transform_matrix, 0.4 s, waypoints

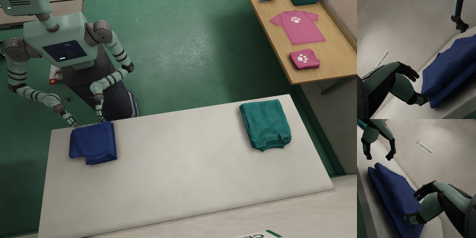R 414 -130 94, 47 21 -86, 78 35 51, 45, tips 13 10 104, 18 68 105, 3 68 105. L 417 55 94, 57 -2 -82, -82 2 -57, 45, tips 13 -11 105, 17 -68 105, 3 -68 105. Base. Camera 995 431 1147, -36 11 -93, 29 96 0
right matrix: -0.410 0.782 0.469 0.414 0.912 0.353 0.209 -0.130 -0.002 0.513 -0.858 0.094; gripper: 0.045; thumb: 0.013 0.010 0.104; index: 0.018 0.068 0.105; middle: 0.003 0.068 0.105
left matrix: -0.030 -0.819 0.573 0.417 -1.000 0.024 -0.018 0.055 0.001 -0.574 -0.819 0.094; gripper: 0.045; thumb: 0.013 -0.011 0.105; index: 0.017 -0.068 0.105; middle: 0.003 -0.068 0.105
base: 0.000 0.000 0.000

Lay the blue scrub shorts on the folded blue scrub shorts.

right matrix: -0.411 0.782 0.469 0.409 0.912 0.354 0.209 -0.130 -0.002 0.513 -0.858 0.141; index: 0.018 0.069 0.106; middle: 0.003 0.069 0.105
left matrix: -0.029 -0.818 0.574 0.411 -1.000 0.023 -0.018 0.055 0.001 -0.574 -0.819 0.141; thumb: 0.013 -0.010 0.105
